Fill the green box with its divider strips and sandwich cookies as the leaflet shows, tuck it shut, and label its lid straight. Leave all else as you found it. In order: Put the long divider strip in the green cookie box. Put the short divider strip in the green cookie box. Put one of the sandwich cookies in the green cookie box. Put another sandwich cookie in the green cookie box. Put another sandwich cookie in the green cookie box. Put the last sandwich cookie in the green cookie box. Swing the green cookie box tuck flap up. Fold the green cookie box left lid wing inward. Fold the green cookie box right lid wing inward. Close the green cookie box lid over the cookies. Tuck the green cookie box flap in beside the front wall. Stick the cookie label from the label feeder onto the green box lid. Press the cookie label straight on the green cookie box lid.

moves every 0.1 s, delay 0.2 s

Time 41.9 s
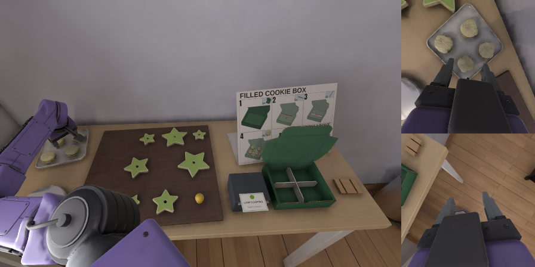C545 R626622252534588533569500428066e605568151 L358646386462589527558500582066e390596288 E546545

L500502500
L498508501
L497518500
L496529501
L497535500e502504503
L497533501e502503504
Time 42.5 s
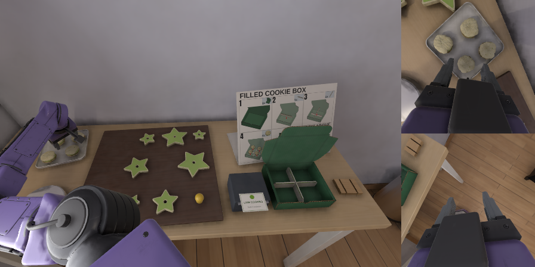C545 R626622252534588533569500428066e605568151 L357650386462589527558500582066e390598289 E546545

L499526500
L500515500
hold
hold
L500500500500500500497
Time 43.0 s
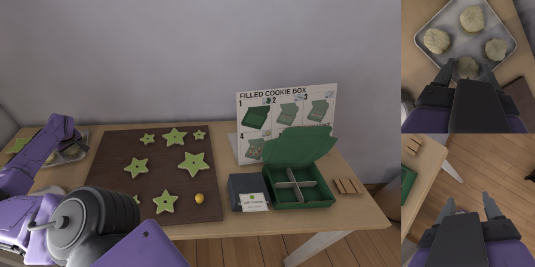C545 R626623252534588533569500428066e606568151 L357662386462588527557500582066e391599290 E546545

L500500500500500500496
L500500500500500500497
hold
L500500500500500500497
hold
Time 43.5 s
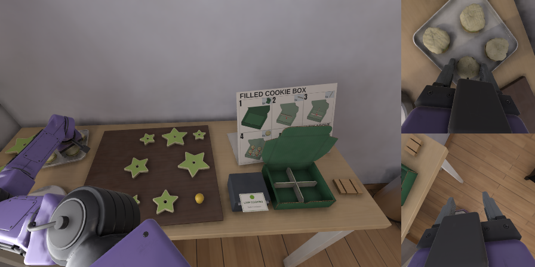C545 R626623252534588533569500428066e606568151 L357662386462588527557500582060e391599290 E546545

L500500500500500500497
hold
L500500500500500500497
hold
hold
hold
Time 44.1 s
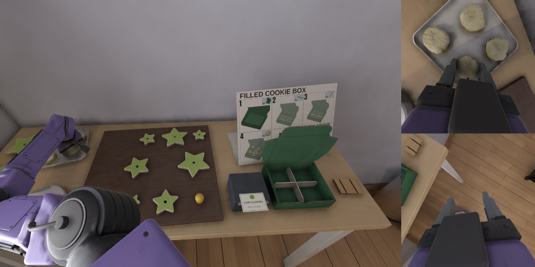C545 R626623252534588533569500428066e605568151 L357662386462588527557500582053e391599290 E546545

L500491500
L500480500
L500464500
L502452500
L509446502500501500500
L520447505500502500500e495480499
L541458510500504500500e497484504
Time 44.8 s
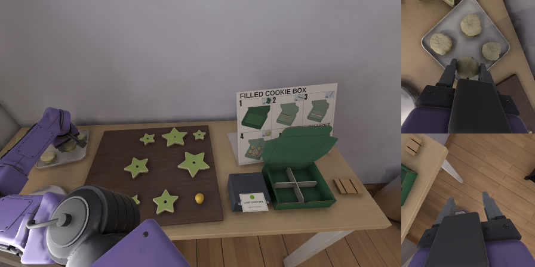C545 R626623252534588533569500428066e606568151 L357647387462588527558500582053e389593289 E546545

L560471515500505500500e500490511
L576485519500507500500
L582493521500508500500
L585497521500508500500
L586498521500508500500
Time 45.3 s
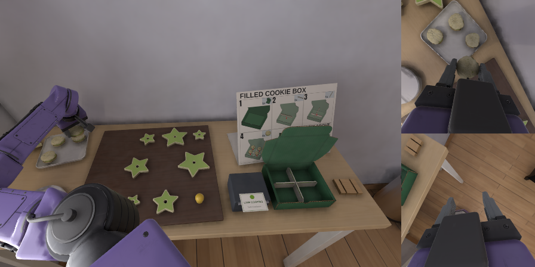C545 R626623252534588533569500428066e606568151 L379635392464588530563500578053e389588293 E546545

L586498520500508500500
L587498518500509500500
L587497513500509500500
L587497509500510499500
L587497502500510499500
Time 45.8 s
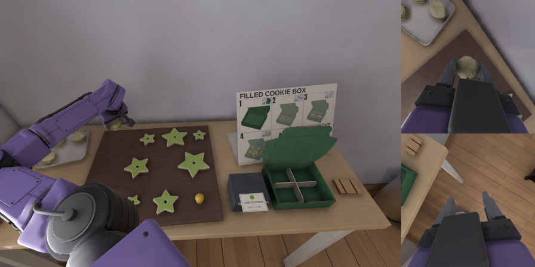C545 R626623252534588533569500428066e606568151 L419634401467588535573500568053e394584310 E546545

L587498497500511499500
L587498490500511500500
L587498485500512500500
L585498479500512500500
L584498475499513499500
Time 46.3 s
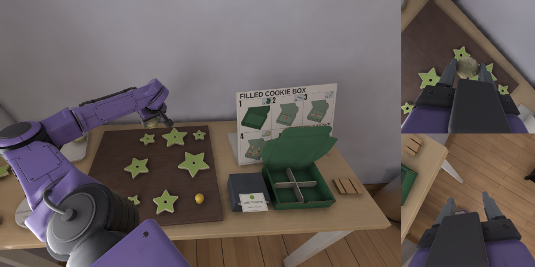C545 R626623252534588533569500428066e606568151 L453633400473588539582500557053e405579327 E546545

L582498470499513499500
L580498467500513499500
L579499462500512500500
L577500459500512500500
L575501454500511500500e554489524
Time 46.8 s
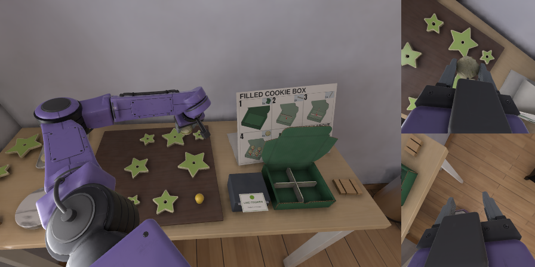C545 R626623252534588533569500428066e606568151 L489633388481588543591500541053e423573341 E546545

L572501450500511499500e557494520
L569502446500511499500e558496516
L566502443499511499500
L564503441499510499500
L564503441499510499500
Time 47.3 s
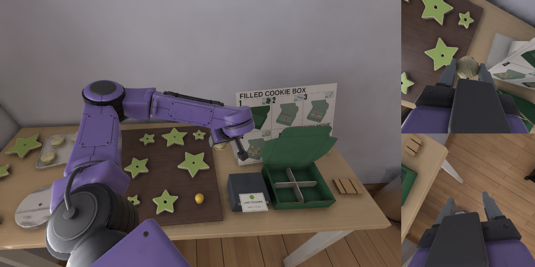C545 R626623252534588533569500428066e605568151 L521633367488588546597500526053e448570350 E546545

L568504448500509499500
L573506458500509500500e576506489
L578509475500507500500e574511483
L581512490499506499500
L583514505
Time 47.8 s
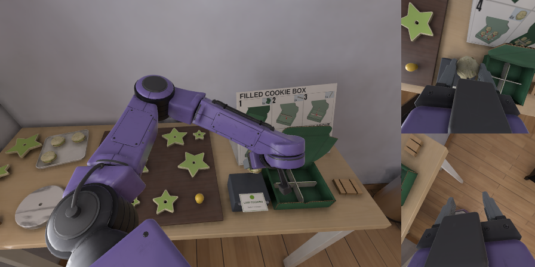C545 R626623252534588533569500428066e605568151 L554636344494588547599501511053e480570347 E546545

L581514512500503499500
L576513515500503499500
L567511514
L552508511500503498500
L536505509
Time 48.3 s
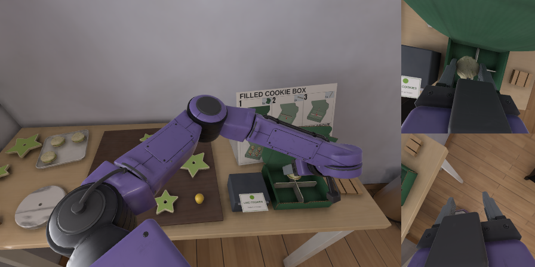C545 R626623252534588533569500428066e605568151 L587642347495589546600502507053e508577332 E546545

L520502507
hold
hold
hold
hold
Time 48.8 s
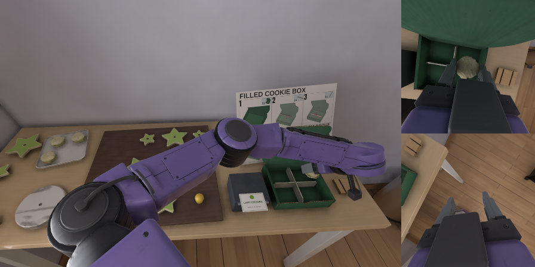C545 R626623252534588533569500428066e605568151 L597643349497589546600500505053e516580323 E546545

hold
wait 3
L500500501
hold
hold
hold
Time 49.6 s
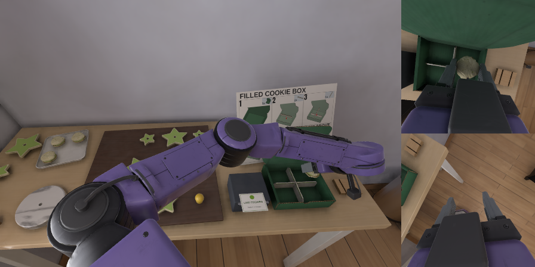C545 R626623252534588533569500428066e605568151 L597643349498588547600500505053e515580323 E546545

L499508504
L499517508
L498528512
L499533513
L499534511
L499532508
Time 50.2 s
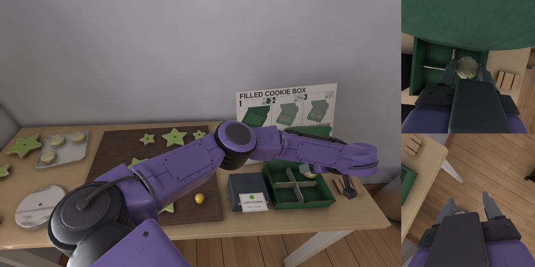C545 R626623252534588533569500428066e605568151 L597650352498588547600500505053e516584322 E546545

L499525504
L500519502501500500505
L500510501
hold
hold
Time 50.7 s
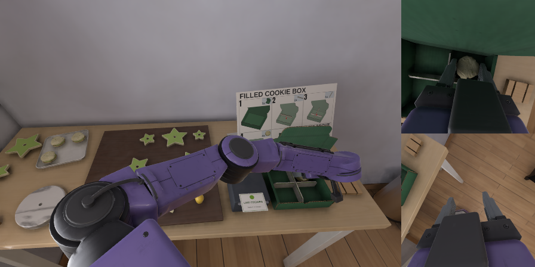C545 R626623252534588533569500428066e605568151 L596662355497588547600500505058e518591318 E546545

hold
hold
L500491499
L500482497
L500470495
L499465492e494482513
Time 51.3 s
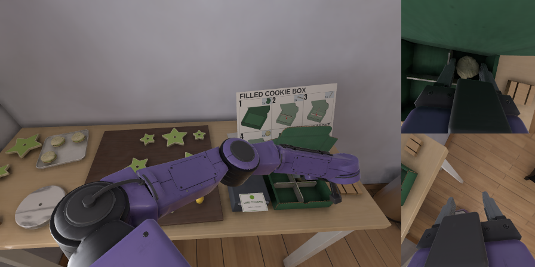C545 R626623252534588533569500428066e605568151 L596661355498588547600500505058e517589319 E546545

L497457487e490478516
L492453481499500500508
L475456478499499500500
L454464478
L432477482500497501500
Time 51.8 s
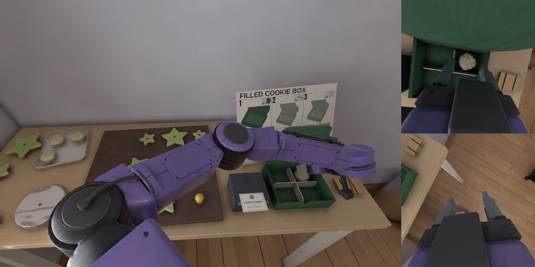C545 R626623252534588533569500428066e605568151 L594641348498588547600499505066e512579327 E546545

L418487486500497501500
L411494492499496501500
L410496498499495501500e427491533
L413496512499494501500
L417497526499492502500
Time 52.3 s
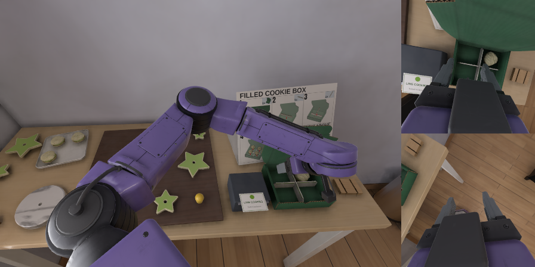C545 R626622252534588533569500428066e605568151 L565635343498588547600499508066e485569345 E546545

L424497543499491502500
L430497553499490502500e427501504
L433498559500489501500
L433498561500489501500
L431498559500489501500
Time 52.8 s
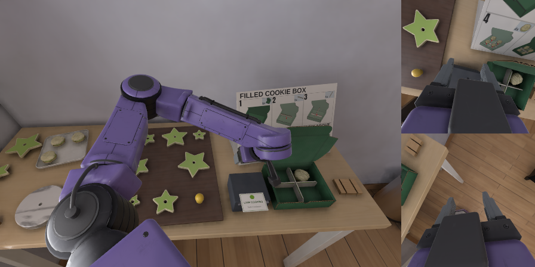C545 R626623252534588533569500428066e605568150 L529633360491589546598499520066e453569350 E546545

L429498556500489501500
L425499551500488501500
L423500547501488501500
L420500543501487501500
L418501538500487501500
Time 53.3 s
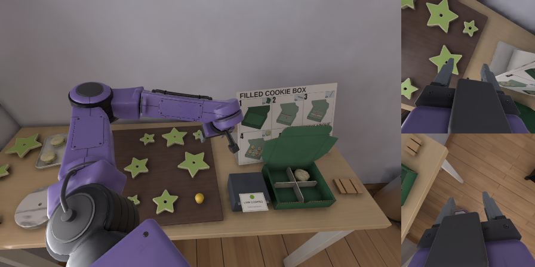C545 R626622252534588533569500428066e605568151 L498632384483589543593500536066e426572343 E546545

L416501534500487500500
L414502531500487500500e459515467
L412503526500487501500
L410503520500488501500
L410502513501489501500
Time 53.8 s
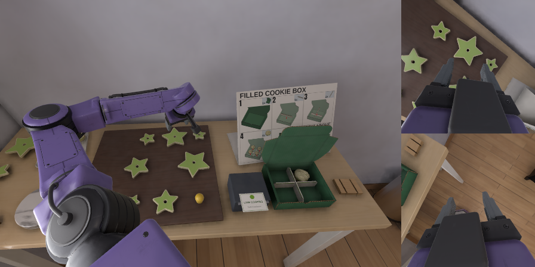C545 R626623252534588533569500428066e605568151 L463633398476589539585499553066e407579329 E546545

L409502507501489501500
L409503500500490501500
L410503494500491501500
L411503487500492501500
L413503482500492501500
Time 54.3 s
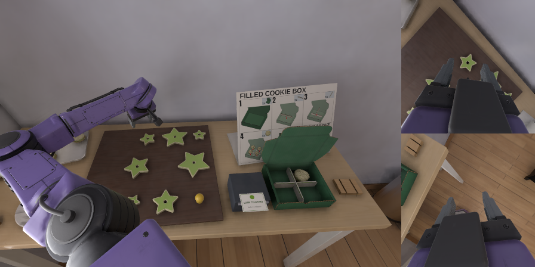C545 R626623252534588533569500428066e605568151 L428634401470589536576500564066e395585311 E546545

L413503478500492500500
L414503476500493500500
L414503476500493500500
L415503476500493501500
L415503476500493501500
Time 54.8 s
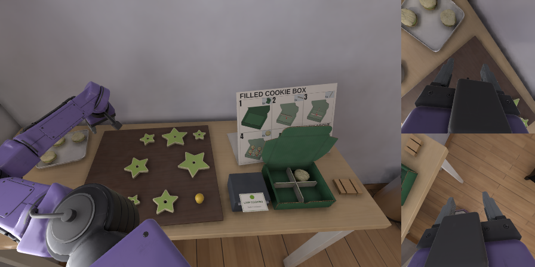C545 R626623252534588533569500428066e606568151 L386635392466589532568499573066e389588292 E546545

L415503476500493501500e499507479
L415504476500493501500e499502487
L418505476500494501500e499498492
L432512481500495501500e499494499
L450521486500496500500e500496502
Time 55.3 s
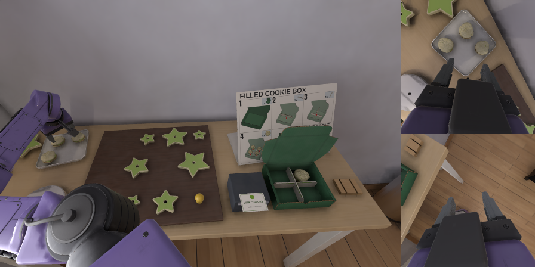C545 R626623252534588533569500428066e605568151 L349637382463589528560500580066e388589284 E546545

L472526493e501499503
L487525497e500499504
L497516500
hold
hold
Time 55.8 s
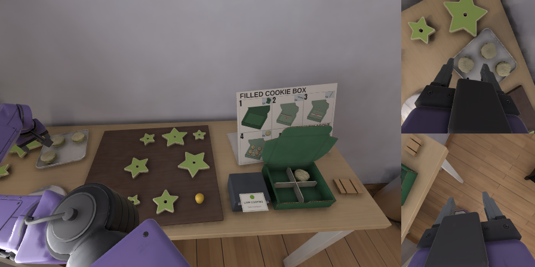C545 R626623252534588533569500428066e606568150 L336645378462589527558500582066e388588286 E546545

L501500500
hold
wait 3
L501500499
hold
hold
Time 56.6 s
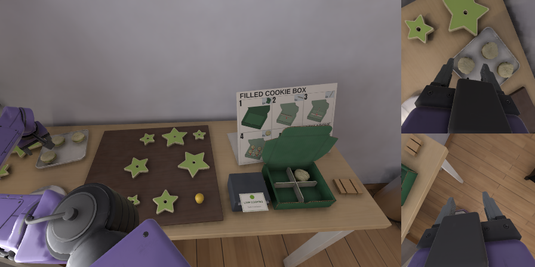C545 R626622252534588533569500428066e605568151 L336646378462589527558500582066e388588286 E546545

hold
L499509500
L499518501e501502504
L499530501e502504506
L499535501e502506508
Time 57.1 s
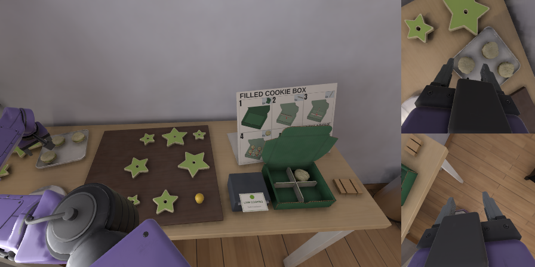C545 R626623252534588533569500428066e605568151 L336650378462589527558500582066e388589286 E546545

L500534500e503511506
L500527500
L501515500
hold
hold
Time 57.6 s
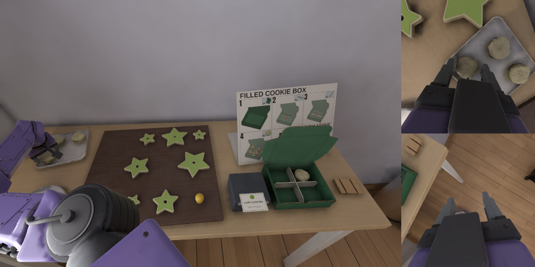C545 R626622252534588533569500428066e606568150 L336661378462589527558500582066e389592288 E546545

L500500500500500500497
L500500500
L500500500500500500497
hold
L500500500500500500497
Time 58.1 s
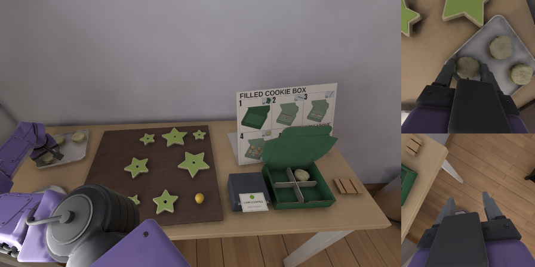C545 R626623252534588533569500428066e605568151 L336662378462589527558500582060e389592289 E546545

hold
L500500500500500500497
hold
L500499500500500500497
hold
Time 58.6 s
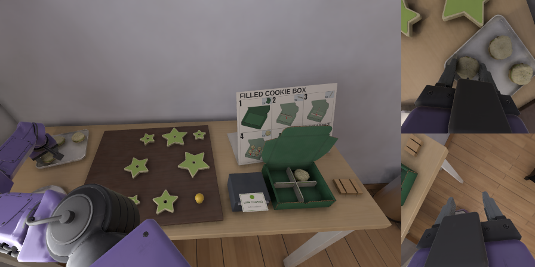C545 R626623252534588533569500428066e606568151 L336662378462589527558500582053e389592289 E546545

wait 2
L500491500
L500481500
L500465500
L502453500
L509445502
L520446505500501500500
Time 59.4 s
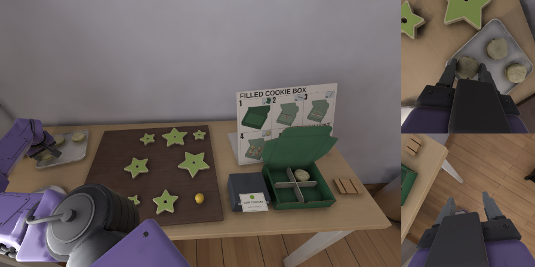C545 R626622252534588533569500428066e606568150 L336654378462589527558500582053e388588287 E546545

L540458511500503500500
L559472517500505500500e499488496
L575486521500506500500
L582494523500506500500
L585498524500506500500
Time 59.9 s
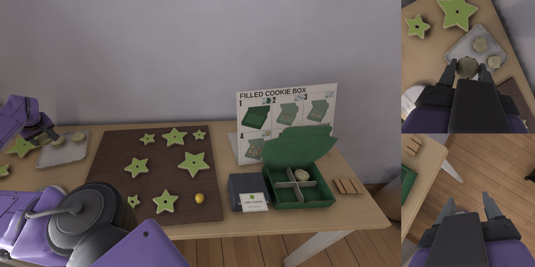C545 R626623252534588533569500428066e606568151 L350636382463588529561500579053e387580284 E546545

L586499524500506500500
L586499524500507500500
L585499523500507500500
L585498523500507499500
L585498522500507499500
